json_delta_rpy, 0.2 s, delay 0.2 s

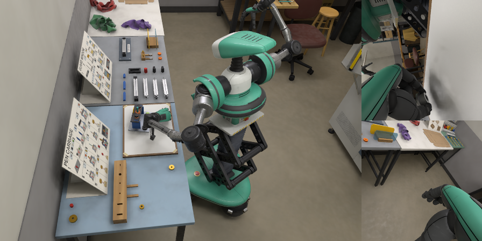R 404 -459 329, 0 1 -100, 100 0 0, 96, tips 15 -12 123, 21 106 124, 4 106 125, -13 107 122, -28 104 102. L 262 335 20, 72 -36 -59, 45 89 0, 8, tips 16 -30 124, 16 -61 125, 7 -44 65, -10 -42 58, -22 -41 53. Base. Camera -709 1056 1286, 51 -45 -73, -61 -79 6

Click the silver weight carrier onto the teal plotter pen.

{"left": {"position": {"x": 0.0, "y": -0.2, "z": -2.4}, "grip": 0.00}}
